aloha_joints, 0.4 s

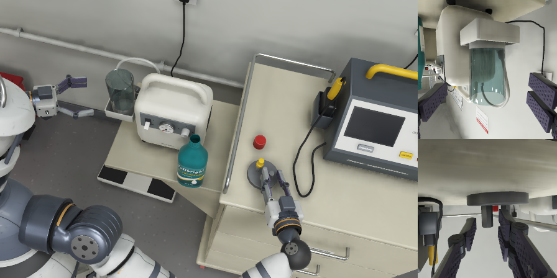R joints 151 127 74 85 -59 -71 -57, 298 -597 220, 92 29 -28, -29 96 4, 31. L joints 58 46 121 122 -133 -23 16, 437 -13 185, 51 -84 -18, 86 52 0, 106. Torso joints 428. Camera -163 -435 1132, 50 3 -86, 21 -97 9
[1.014, 0.796, 2.109, 2.127, -2.313, -0.406, 0.277, 0.88, 2.634, 2.221, 1.296, 1.490, -1.026, -1.237, -1.003, 0.26, 0.428]

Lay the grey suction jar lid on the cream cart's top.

[1.014, 0.796, 2.109, 2.127, -2.313, -0.406, 0.277, 0.88, 2.554, 2.229, 1.475, 1.447, -0.996, -1.370, -0.989, 0.26, 0.428]
